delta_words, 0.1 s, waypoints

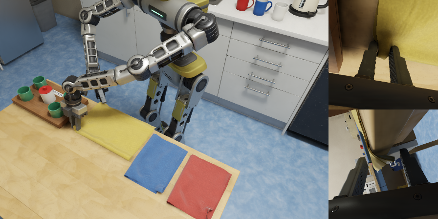R -292 900 893, 40 26 -88, -10 97 23, 50. L -389 875 728, -9 96 -25, 86 -5 -51, 19. Base. Camera 1691, 1 72 69, 100 -1 0

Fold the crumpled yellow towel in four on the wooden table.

R right 0 L right 5 down 4 near 2 tipaway 0 close 5 B500500500
